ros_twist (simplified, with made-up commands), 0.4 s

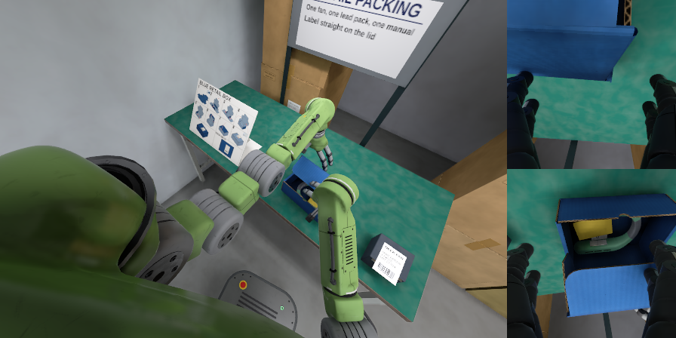R 470 -66 183, 44 -8 -89, 35 93 9, 126, tips 19 -74 147, 18 74 147, -18 74 147, -18 -74 147. L 677 27 155, 11 -15 -98, 37 92 -10, 126, tips 18 74 147, 18 -74 146, -18 -74 146, -18 74 147. Base. Camera 98 32 789, 52 26 -81, 44 -90 0

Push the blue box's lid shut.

right_twist: {linear: {x: -0.001, y: 0.002, z: -0.026}, angular: {x: -0.02, y: -0.04, z: -0.04}}
right_gripper: {position: 0.126}
right_thumb: {thumb_x: 0.000, thumb_y: 0.000, thumb_z: 0.000}
right_index: {index_x: 0.000, index_y: 0.000, index_z: 0.000}
right_middle: {middle_x: 0.000, middle_y: 0.000, middle_z: 0.000}
right_ring: {ring_x: 0.000, ring_y: 0.000, ring_z: 0.000}
left_twist: {linear: {x: -0.021, y: 0.010, z: -0.016}, angular: {x: 0.00, y: 0.00, z: 0.01}}
left_gripper: {position: 0.126}
left_thumb: {thumb_x: 0.000, thumb_y: 0.000, thumb_z: 0.000}
left_index: {index_x: 0.000, index_y: 0.000, index_z: 0.000}
left_middle: {middle_x: 0.000, middle_y: 0.000, middle_z: 0.000}
left_ring: {ring_x: 0.000, ring_y: 0.000, ring_z: 0.000}
cmd_vel: {linear: {x: 0.000, y: 0.000}, angular: {z: 0.000}}
